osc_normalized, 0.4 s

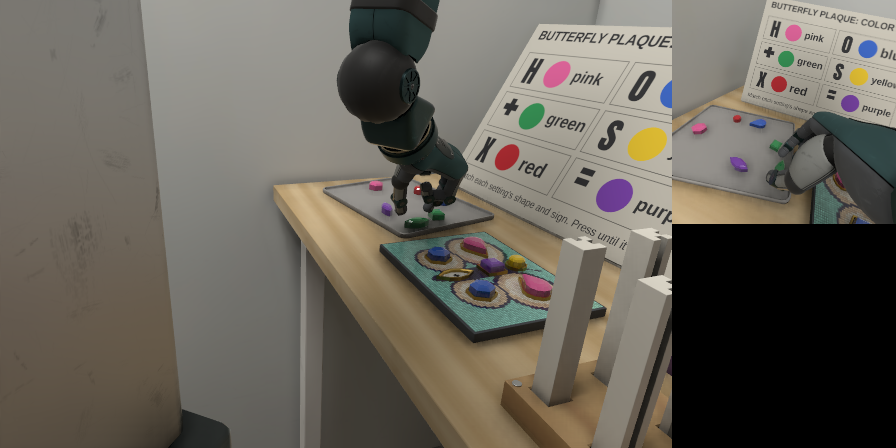R 469 -91 35, 38 31 -87, 64 -77 0, 13, tips 15 27 124, 15 67 125, 7 44 74. Base. Camera -175 -226 262, 87 33 -37, 37 -93 3

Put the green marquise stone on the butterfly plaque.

[-0.015, -0.036, -0.032, -0.013, 0.018, -0.003, 0.51, 0.000, -0.044, 0.000, 0.000, 0.035, 0.000, 0.000, 0.000, 0.000, 0.000, 0.000, 0.000]
